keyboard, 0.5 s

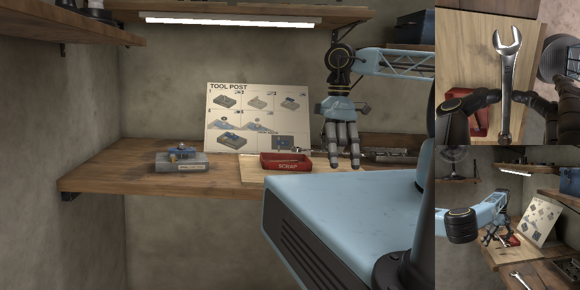R 351 241 910, 0 100 -4, 1 -4 -100, 15, tips 0 -22 157, 30 97 176, 0 16 159, -30 103 173. Base. Camera 326, 1 24 97, 100 -4 0

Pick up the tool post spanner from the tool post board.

> a51 r9 w28 q30 x15
